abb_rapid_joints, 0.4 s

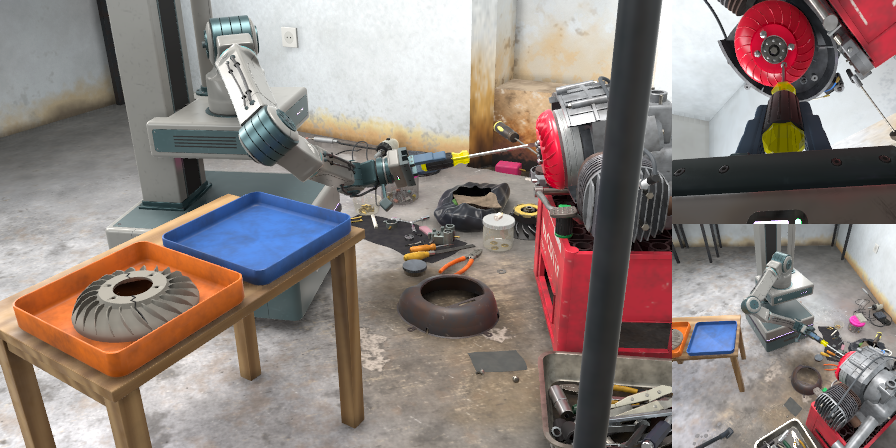R joints 62 106 41 121 -63 -78 74, 555 4 375, 97 13 18, 5 66 -75, 31. Torso joints 107. Base. Camera 746 -1589 952, -25 87 -42, 97 25 -6
MoveAbsJ [62.3,105.5,40.9,120.8,-63.2,-78.1,73.6], vmax, fine, tool0;
g_MoveTo 30.8;
Set_torso [106.9];
Set_base [0.0,0.0,0.0];

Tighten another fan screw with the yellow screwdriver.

MoveAbsJ [55.2,99.9,36.0,120.9,-59.2,-86.9,34.7], vmax, fine, tool0;
g_MoveTo 21.1;
